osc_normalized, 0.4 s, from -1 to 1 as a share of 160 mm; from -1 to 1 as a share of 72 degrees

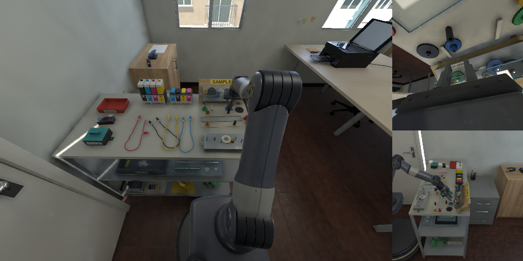R 708 -68 76, 54 -6 -84, 10 99 0, 31. Base. Head 0 50. Camera 18 153 594, 64 0 -77, 0 -100 0

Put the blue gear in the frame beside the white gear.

[0.000, -0.002, -0.198, 0.000, 0.000, 0.000, 0.43, 0.000, 0.000, 0.000, 0.000, 0.000]
